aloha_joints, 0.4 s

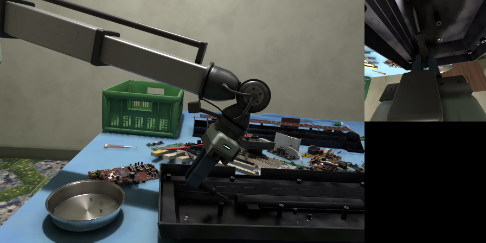R joints 19 78 237 221 -10 -106 -20, 828 -312 71, -49 0 -87, 0 -100 0, 19. Camera 746 -846 342, 9 96 -26, 99 -7 8
[0.340, 1.368, 0.237, 0.221, -0.168, -1.848, -0.346, 0.20]

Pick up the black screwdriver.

[0.338, 1.366, 0.240, 0.223, -0.175, -1.859, -0.343, 0.19]
